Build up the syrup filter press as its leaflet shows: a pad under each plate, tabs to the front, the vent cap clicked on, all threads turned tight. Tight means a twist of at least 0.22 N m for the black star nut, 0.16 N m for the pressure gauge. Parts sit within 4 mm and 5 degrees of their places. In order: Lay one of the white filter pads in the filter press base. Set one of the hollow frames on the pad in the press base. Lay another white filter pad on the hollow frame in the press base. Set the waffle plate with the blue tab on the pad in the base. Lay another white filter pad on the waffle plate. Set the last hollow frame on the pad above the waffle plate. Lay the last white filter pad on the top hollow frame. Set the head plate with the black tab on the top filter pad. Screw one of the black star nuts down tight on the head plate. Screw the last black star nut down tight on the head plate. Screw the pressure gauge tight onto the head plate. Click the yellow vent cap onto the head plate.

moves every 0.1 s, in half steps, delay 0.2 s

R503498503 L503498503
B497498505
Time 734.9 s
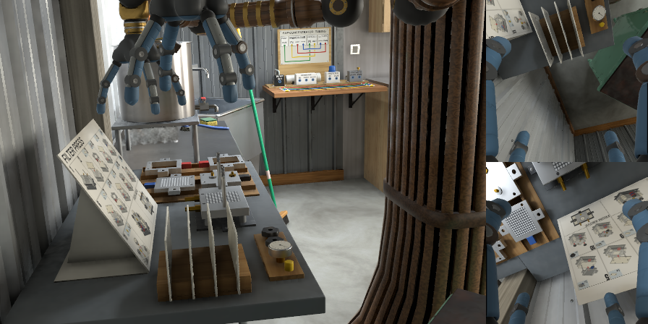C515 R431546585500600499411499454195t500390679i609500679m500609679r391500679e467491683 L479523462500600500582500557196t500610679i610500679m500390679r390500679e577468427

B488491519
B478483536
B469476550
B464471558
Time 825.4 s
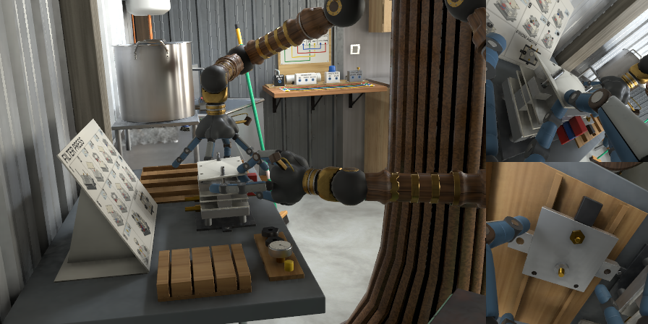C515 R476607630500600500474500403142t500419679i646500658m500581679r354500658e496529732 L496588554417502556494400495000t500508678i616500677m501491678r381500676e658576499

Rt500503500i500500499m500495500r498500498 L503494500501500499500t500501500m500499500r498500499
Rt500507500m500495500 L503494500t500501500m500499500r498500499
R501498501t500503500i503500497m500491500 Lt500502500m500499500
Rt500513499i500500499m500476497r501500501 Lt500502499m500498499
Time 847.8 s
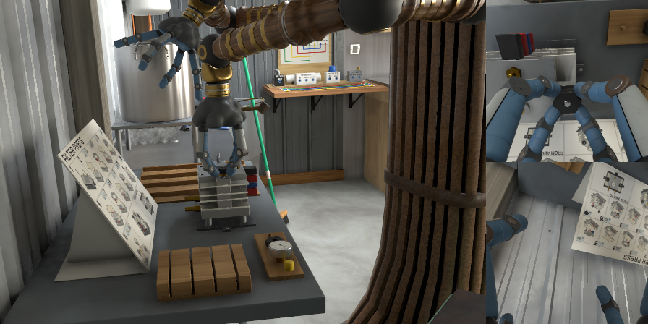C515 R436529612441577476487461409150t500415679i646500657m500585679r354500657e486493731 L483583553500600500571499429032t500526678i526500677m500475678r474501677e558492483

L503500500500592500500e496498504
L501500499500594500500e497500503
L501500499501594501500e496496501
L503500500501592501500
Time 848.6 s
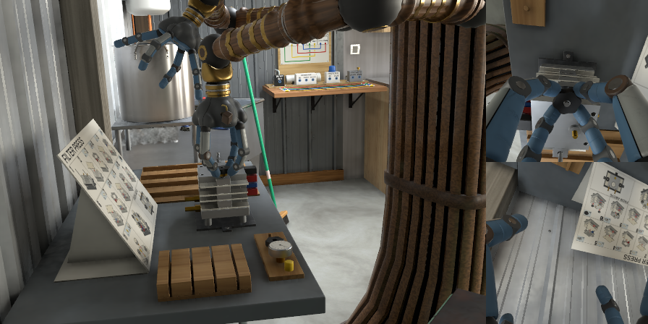C515 R435529612441577476487461409150t500415679i646500657m500585679r354500657e486494731 L483583553500600500439500421032t500526678i526501678m501474678r475500677e558491483

L503500500500592500500
L501500499501594501500e496498501
L501500499501594501500
L501500499500592500500
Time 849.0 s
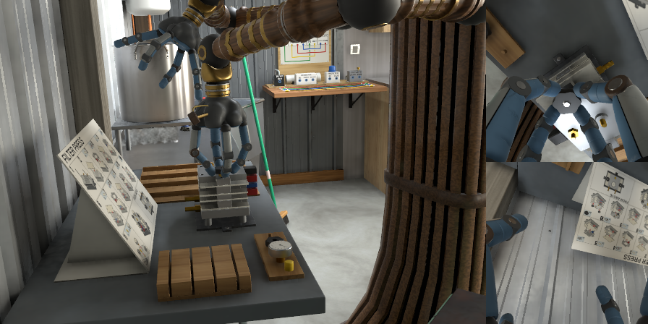C515 R436529612441577476487461409150t500415679i646500657m500585679r354500657e486493731 L483583553500600500402500480033t500526678i526500678m501474678r475500677e558490484

L501500499500592500500e494500503
L500500500500570500500t500494497i490500496m499510495r509500496
L500500500501530501500t500501500i500500501m500501500r501500500
L503500500501502501500i501500500m500499500r499500500
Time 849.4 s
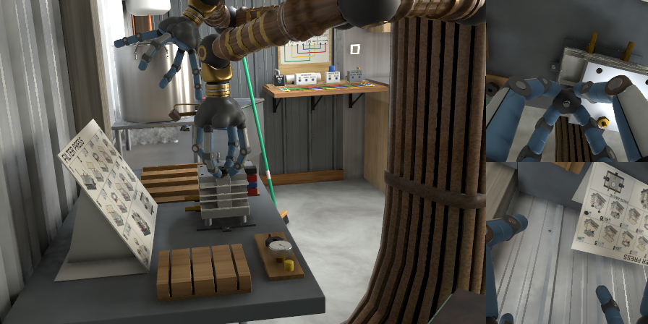C515 R436529612441577476487461409150t500415679i646500657m500585679r354500657e486494731 L483583553500600500412501548033t500526678i526500678m500474678r474500677e558489484

L503502500500492500500t500502500i502501500m500499500r499500500
L503502500500470500500t500502500i502501499m500499499r498500499
L503502500500436500500t500503500i502500500m500498500r498500500e499506501
L503500500500414500500t500509500i509500500m500490499r491501500
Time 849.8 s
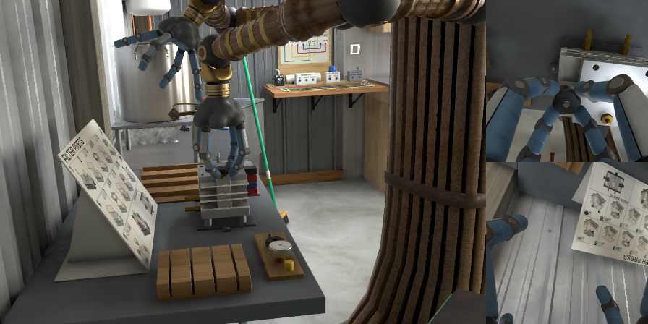C515 R435529612441577476487461409150t500415679i646500657m500585679r354500657e486494731 L483584553500600500413501549037t500528678i529500678m500471679r472499678e557489484

L504498499500408500500t500509501m500488500r491501501e500506500
L504498499499408501500i507500501m500491501r492500501
L504498499499408501500i504500501m500497501e499504501
L503498500500408500500
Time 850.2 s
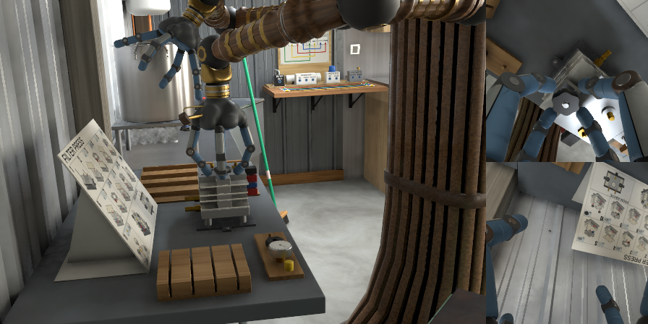C515 R435529612441577476487461409150t500415679i646500657m500585679r354500657e486493731 L483584553501600500401500487055t500537678i536500678m501462678r465500678e558490484

L501498499500408500500t500501500e497504503
L501500499500408500500r499500500
L503498500500408500500e499504501
L504498499500408500500
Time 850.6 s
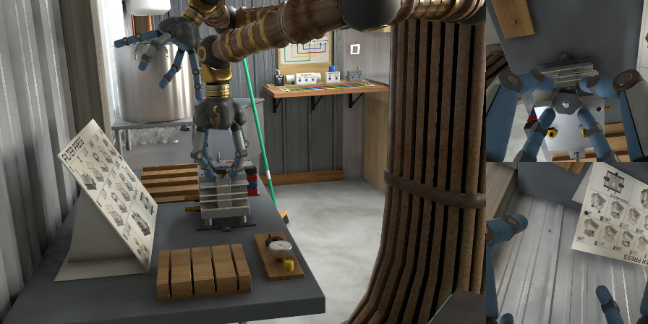C515 R435529612441577476487461409150t500415679i646500657m500585679r354500657e486493731 L483584553500600500434500425058t500538679i538500679m501461679r462500679e558490484

L504498499500408500500e499504501
L503500500500408500500
L503498500499410501500e497504503
L503498500500410500500
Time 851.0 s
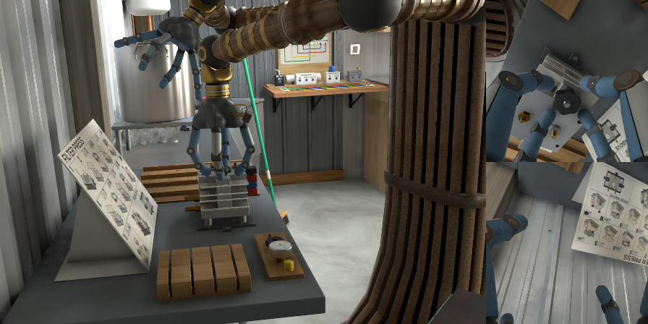C515 R435529612441577476487461409150t500415679i646500657m500585679r354500657e486493731 L483584553500600500500500400058t500539679i538500679m501461679r462500679e558491483

L503498500500408500500e497506503
L503500497500408500500
L503498497500408500500e497504503
L504498499500408500500
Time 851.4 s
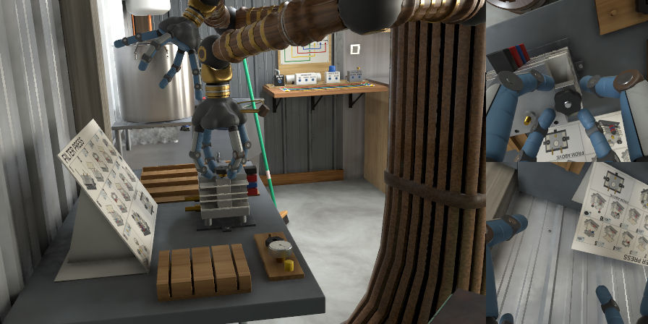C515 R435529612441577476487461409150t500415679i646500657m500585679r354500657e486494731 L483584553500600500565500424058t500539679i538500679m501461679r462500679e558492484

L503498500499408501500e496504504
L503500500500408500500
L503498500501408501500e497506503
L504498499500408500500
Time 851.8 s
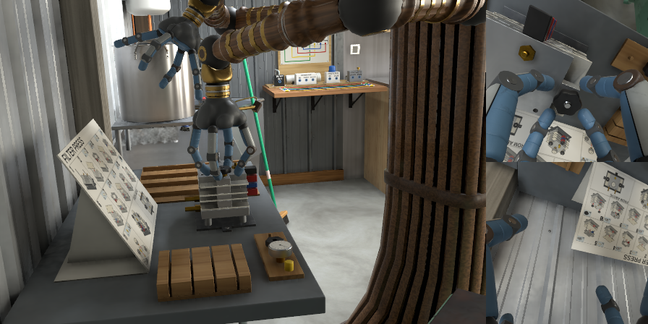C515 R435529612441577476487461409150t500415679i646500657m500585679r354500657e486493731 L483584553500600499599500486058t500539679i538500679m501461679r462500679e558492483

L504498499500408500500
L503498500500408500500e497510503
L503498500500410500500
L503498500499410501500e497504503
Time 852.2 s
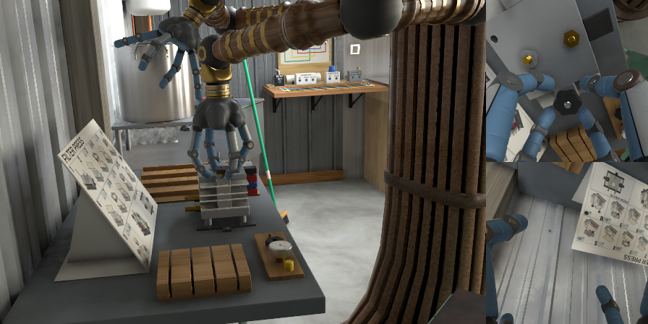C515 R435529612441577476487461409150t500415679i646500657m500585679r354500657e486494731 L483584553501600500584500554058t500539679i538500679m501461679r462500679e558494483

L504500499499408501500
L503498500501408501500e500508500
L503498500501408501500t500497500i497500500m499503500r503500500
L504498499500408500500t500492500i491500500m499509500r508500500
